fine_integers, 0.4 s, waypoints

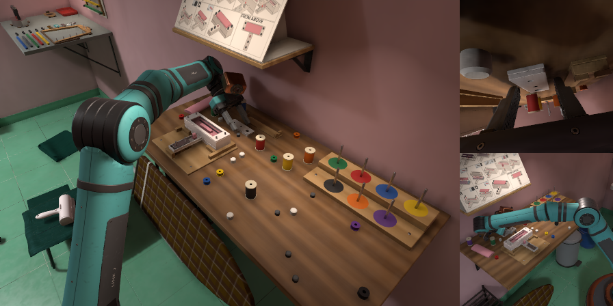R 807 290 17, -4 -78 -63, 100 -5 0, 50. Camera 214 -334 588, 51 59 -63, 74 -67 -3
80691,29031,1730,17382,16551,-8357,4960

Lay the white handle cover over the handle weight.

80683,29001,1740,17310,16597,-8348,2760
